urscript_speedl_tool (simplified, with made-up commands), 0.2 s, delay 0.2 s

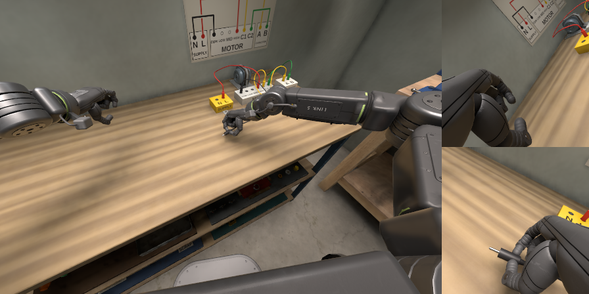R 28 416 415, -31 92 -25, -62 0 78, 1, tips 15 28 90, 16 47 91, 6 37 54, -8 33 50, -17 33 44. L -302 283 364, 5 92 39, -11 39 -91, 14, tips 14 -21 90, 15 -58 92, 5 -37 63, -8 -33 55, -18 -33 50. Base. Head -8 50. Camera 449, 0 77 64, 100 0 0

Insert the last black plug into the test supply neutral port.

right: speedl(in_tool([0.000, 0.000, 0.000, 0.00, 0.00, 0.00]), a=5)
right: rq_move(255)
right: set_thumb([0.000, 0.000, 0.000])
right: set_index([0.000, 0.000, 0.000])
right: set_middle([0.000, 0.000, 0.000])
right: set_ring([0.000, 0.000, 0.000])
right: set_little([0.000, 0.000, 0.000])
left: speedl(in_tool([0.000, 0.000, 0.000, 0.00, 0.00, 0.00]), a=5)
left: rq_move(212)
left: set_thumb([0.000, 0.000, 0.000])
left: set_index([0.000, 0.000, 0.000])
left: set_middle([0.000, 0.000, 0.000])
left: set_ring([0.000, 0.000, 0.000])
left: set_little([0.000, 0.000, 0.000])
set_base([0.000, 0.000, 0.00])
set_head([0.00, 0.00])
